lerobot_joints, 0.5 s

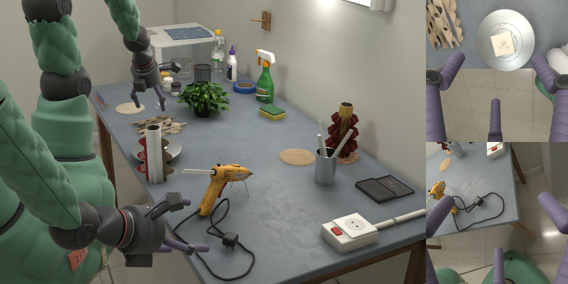R joints 10 3 43 119 104 39 6, 436 -38 1000, 45 75 -48, 86 -51 1, 102. L joints 82 -24 32 127 122 -8 38, 60 561 980, -3 37 -93, 89 -41 -19, 86. Torso joints 259. Camera 736 -713 1574, -31 83 -46, 94 35 0
{"right_j1.pos": 10.5, "right_j2.pos": 3.0, "right_j3.pos": 43.0, "right_j4.pos": 118.7, "right_j5.pos": 103.9, "right_j6.pos": 38.9, "right_j7.pos": 5.8, "right_grip.pos": 100, "left_j1.pos": 82.2, "left_j2.pos": -23.6, "left_j3.pos": 31.7, "left_j4.pos": 126.6, "left_j5.pos": 121.6, "left_j6.pos": -7.9, "left_j7.pos": 37.5, "left_grip.pos": 84, "t1.pos": 258.9}

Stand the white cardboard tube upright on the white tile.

{"right_j1.pos": 10.5, "right_j2.pos": 3.0, "right_j3.pos": 43.0, "right_j4.pos": 118.7, "right_j5.pos": 103.9, "right_j6.pos": 38.9, "right_j7.pos": 5.8, "right_grip.pos": 100, "left_j1.pos": 61.9, "left_j2.pos": -42.9, "left_j3.pos": 41.7, "left_j4.pos": 133.4, "left_j5.pos": 117.5, "left_j6.pos": -25.6, "left_j7.pos": 65.3, "left_grip.pos": 84, "t1.pos": 258.9}
